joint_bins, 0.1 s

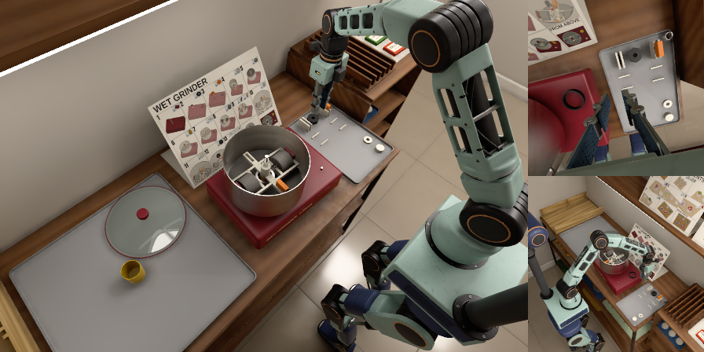R joints -5 40 -27 88 20 58 -26, 560 -123 186, -2 1 -100, -1 -100 0, 26. Torso joints 398. Base. Camera 158 552 926, 37 -40 -84, -69 -72 4

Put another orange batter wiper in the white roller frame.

139 139 131 114 130 130 121 48 128 128 128 128
